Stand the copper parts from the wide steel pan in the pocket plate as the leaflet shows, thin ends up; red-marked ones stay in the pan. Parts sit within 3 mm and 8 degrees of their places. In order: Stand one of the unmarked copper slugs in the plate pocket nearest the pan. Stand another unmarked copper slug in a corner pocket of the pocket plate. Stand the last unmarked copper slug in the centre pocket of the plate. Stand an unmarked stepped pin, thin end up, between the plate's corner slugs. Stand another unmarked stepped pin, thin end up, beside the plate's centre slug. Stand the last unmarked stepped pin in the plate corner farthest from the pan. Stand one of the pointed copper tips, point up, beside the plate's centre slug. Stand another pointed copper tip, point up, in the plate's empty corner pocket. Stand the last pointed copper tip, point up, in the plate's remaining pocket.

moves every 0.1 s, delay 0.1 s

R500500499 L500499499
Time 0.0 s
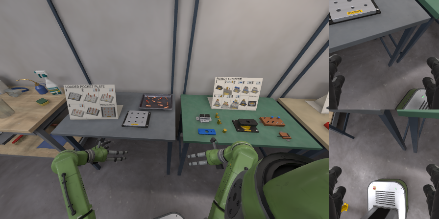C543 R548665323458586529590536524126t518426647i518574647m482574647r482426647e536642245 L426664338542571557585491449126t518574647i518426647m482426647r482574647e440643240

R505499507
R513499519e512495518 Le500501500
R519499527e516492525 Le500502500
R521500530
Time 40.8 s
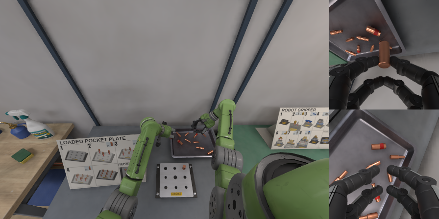C543 R552665373448586502448467579008t518487647i518511647m482510647r482491647e558619299 L508657361541579546414516548011t518514646i518486646m482495645r482505645e459638264

R516504484514468486500t500505500i500494500 L493506455501492506500
R516504484513467486500t500505500 L493507455501492506500
R515505484511467486500t500502499i500496498m500494497r500506497 L493507455501492506500
R514505483509467486500t500509496i500486493m500485493r500515493e493507489 L493509456501493506500
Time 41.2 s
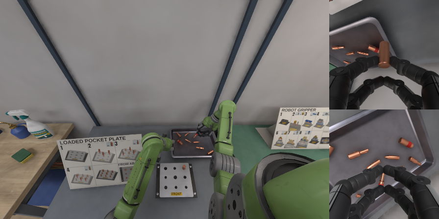C543 R560667367466594502414468539000t519492647i518506648m482507648r482493648e556624295 L504660343529581551408508539011t518514646i518486646m482495645r482505645e456643248

R514505482507466486500t500504498i500493497m500492497r500508497e492504486 L493513459501494505500
R514506482506466486500r500507497e492506485 L494518464501495504500
R516510480505466486500m500493497 L495523475
R517512480503467487500 L497524486500498501500
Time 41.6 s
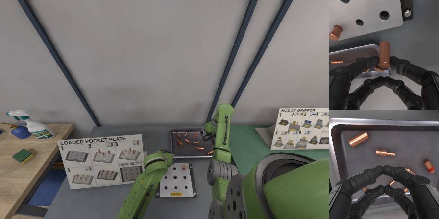C543 R567671361484599500402484491000t519493647i518505647m482506648r482494648e553628289 L501666327518582555405501530011t518513646i518486646m482495645r482505645e450646234

R515517482501475490500m500493497r500506497 L499521494
R512521486500484494500m500494497e498510492 L500518497e497506496
R508519492500492497500t500503498i500494497 L500512499
R503514496r500506497 L499508499
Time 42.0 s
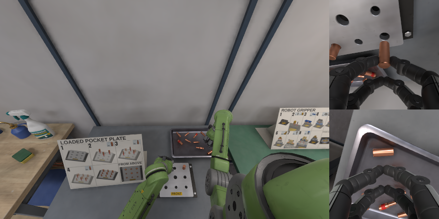C543 R574677354498600500410498456000t519493647i518505647m482506647r482494647e552634283 L501675323516582555404500529011t518514646i518486646m482495645r482505645e447648230

R500506498
Ri500495498 L499501498
R499499499t500503499m500495497
Rr500505497
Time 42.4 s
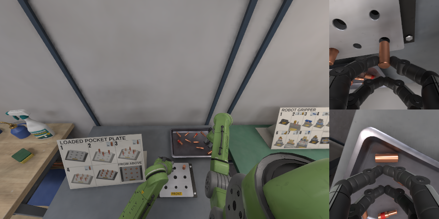C543 R575681353499600500412499453000t519492646i518505647m482506647r482494647e551635282 L501677323517582555404500529011t518514646i518486646m482495645r482505645e447648229

hold
R500500498i500496498 L500500499498500501500
R500501497 L500501500497500501500
R501502495 L500502500
R501502495 L499503499
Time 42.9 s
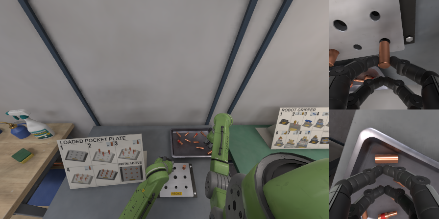C543 R575681353499600500412499453000t519492646i518505647m482506646r482494646e551636281 L501677324516583553404500529011t518514646i518486646m482495645r482505645e448648230

R501502494m500496498 L499503498
R501502494r500504498 L499504498t500481491i500527487
R502502494500500499500t500502499 L499504499
R502502495t500502498 L499504499
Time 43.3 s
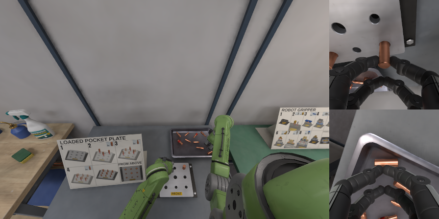C543 R576683351499600500411499453000t519492646i518505647m482506646r482494646e551636280 L501679323516584553404500529011t518513646i518486646m482495645r482505645e447648230

R501502495 L500504499
R501502495 L500504499
R502503495 L500503499
R502503495 L499502499
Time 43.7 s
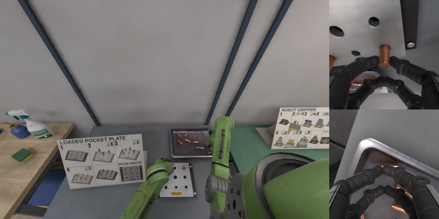C543 R577684349500600500412500453000t519492646i518505646m482506646r482494646e551637278 L501681324516583553404500529011t518513646i518486646m482495645r482505645e447648230

R501503495500501500500
R501504496
R500504497
R500504498
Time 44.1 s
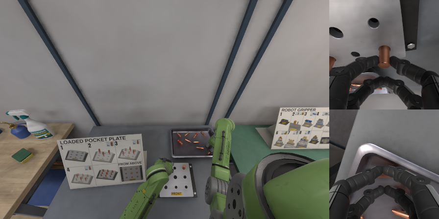C543 R577686348500600500411500454000t519492646i518505646m482506646r482494646e551638277 L501681324516583553404500529011t518513646i518486646m482495645r482505645e447648230

R500505498501500499500
R500505498
R499505498r500504498
R499504499500500500500m500497498
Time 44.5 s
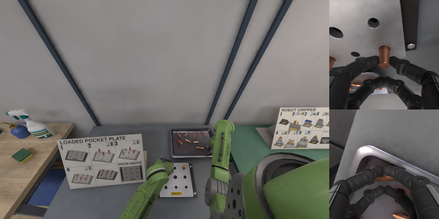C543 R578688347500600500411501454000t519492646i518505646m482506646r482494646e550639276 L501682324516583553404500529011t518513646i518486646m482495645r482505645e447648230

R499504499
R499505499
R499505498
R499505497
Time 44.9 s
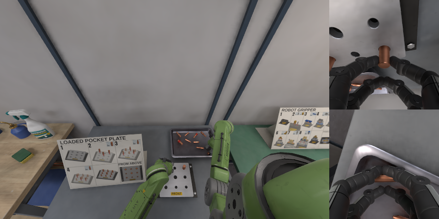C543 R578690348500600500411500454000t518491646i518504646m482507646r482494646e550640276 L501682324516583553404500529011t518513646i518486646m482495645r482505645e447648230

Ri500498499
Rt500503499
Ri500499499
hold
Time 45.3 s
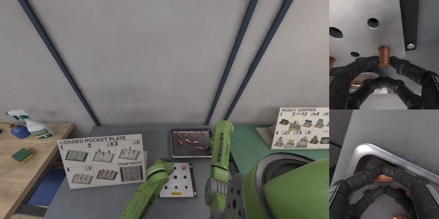C543 R578690348500600500411500454000t519491646i518503646m482507646r482494646e550640276 L501682324516583553404500529011t518513646i518486646m482495645r482505645e447648230

Rt500510495i500489493m500486493r500514493
Rt500518491i500479487m500476486r500524486
Rt500520489i500475484m500472483r500528483 L500499498
Rt500520490m500472484
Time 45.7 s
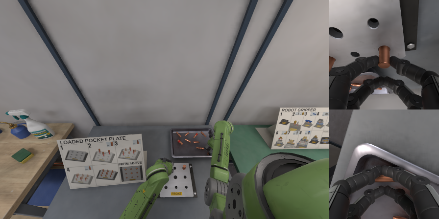C543 R578690348500600500411500454000t519492645i518502645m482505645r482495645e550640276 L501682324516583553404500529011t518513646i518486646m482495645r482505645e447648230

hold
Rt500520490i500475485m500472484r500528484
hold
Ri500474484m500472483
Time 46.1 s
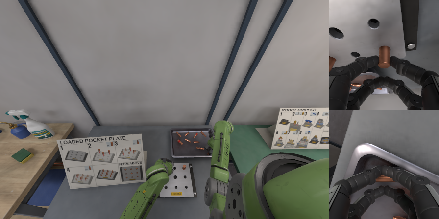C543 R578690348500600500411500454000t519493646i518502645m482505645r482495646e550640276 L501682323516583553404500529011t518513646i518486646m482495645r482505645e447648230

Ri500475484r500528483
R500502497i500474484 Lt500484493i500522490m500520489r500480489
R497502500 L500500498t500494498i500509497m500508496r500492496
R494502504 Lt500501500i500499500m500499500r500501500
